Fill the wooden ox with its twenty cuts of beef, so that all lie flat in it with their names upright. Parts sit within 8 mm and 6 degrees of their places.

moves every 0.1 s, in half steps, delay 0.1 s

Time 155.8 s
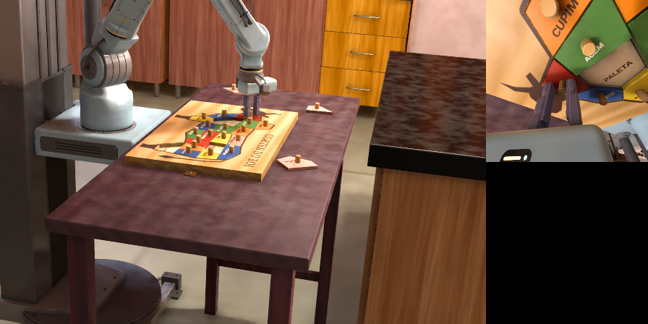C520 R510639712499600500419499442020e457527702

R496468504500498500500
R496458516500496500500
R495458543500494500500
R491466572500490500500
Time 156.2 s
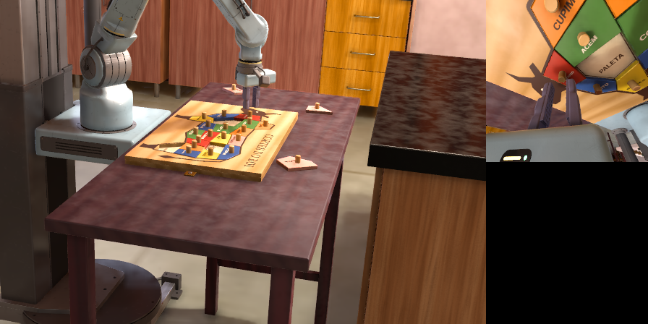C520 R509632713499600500420499440020e452524704

R488476596500484500500
R486484609500482500500
R486492615500482500500
R484494618500482500500
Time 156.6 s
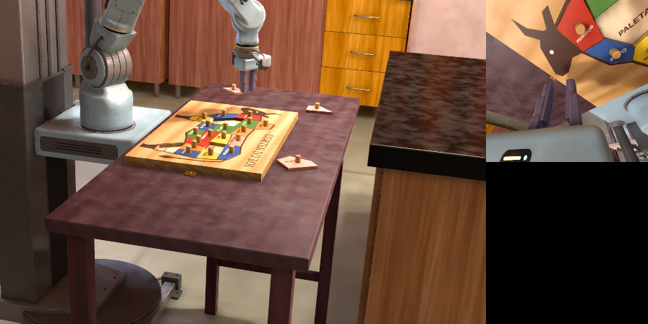C520 R507626732500600500426500432020e450521713

R484498615500482500500
R485500613500482500500
R485502616500482500500
R486506615500482500500
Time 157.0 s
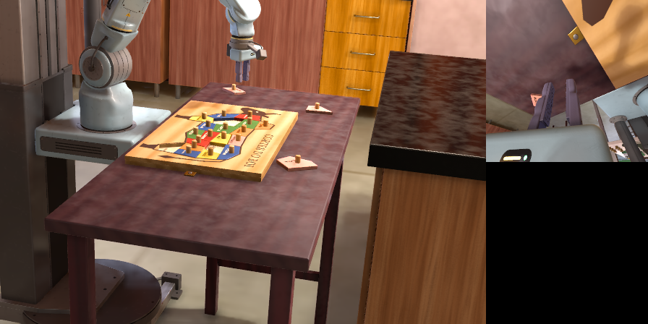C520 R504626757500600499437499423020e453521723

R486516615500482500500
R486524612500484500500
R486530595501486501500
R489534572501488501500
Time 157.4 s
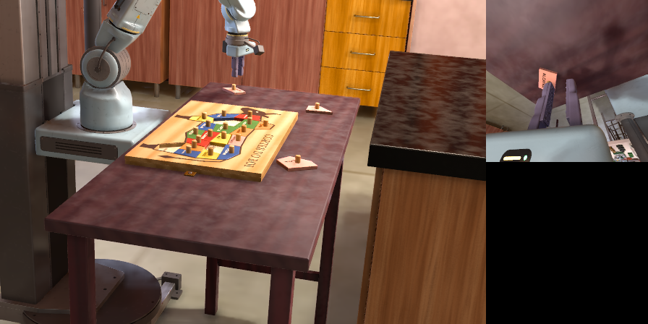C520 R501629782500600498447499415020e462525734

R495530543
R498520520
R499510504501498499500
hold
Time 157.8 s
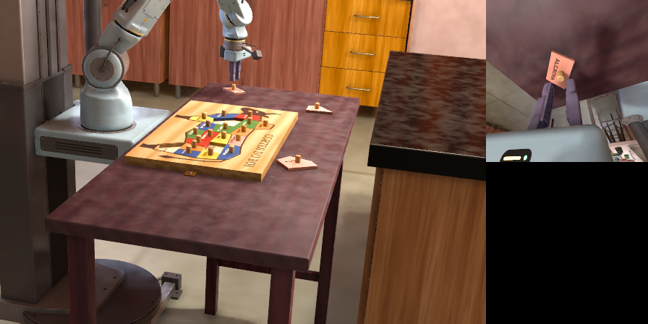C520 R499635792500600498452498412020e469529741

R500500500500500500500
hold
hold
R500506500
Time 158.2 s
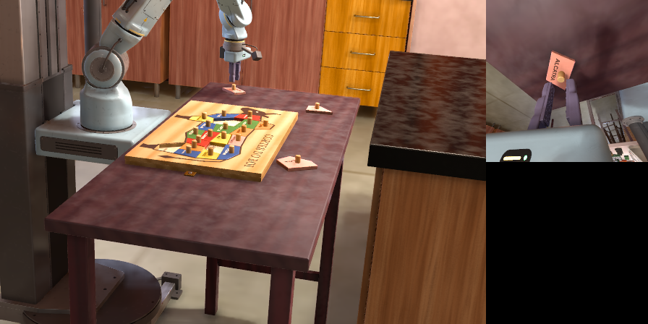C520 R499636793500600499452499412020e469529741

R501512499
R503520500
R501524501
R501520504
